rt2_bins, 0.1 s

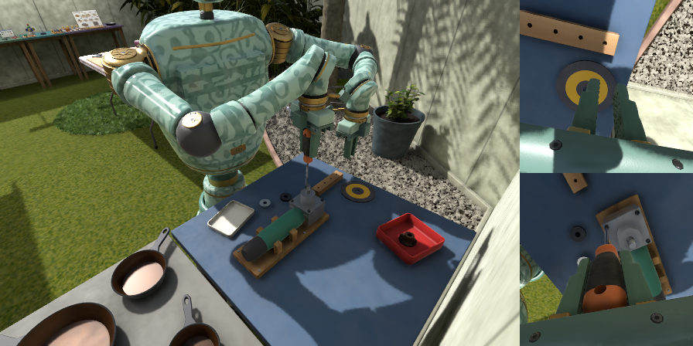R 405 68 214, -1 -1 -100, 99 -12 -1, 29. L 391 274 114, 1 0 -100, -11 99 0, 16. Base. Camera 830 -385 585, -67 46 -58, 60 80 -5

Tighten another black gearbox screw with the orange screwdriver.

0 127 128 125 128 128 124 255 128 128 128 128 128 128 217 128 128 128
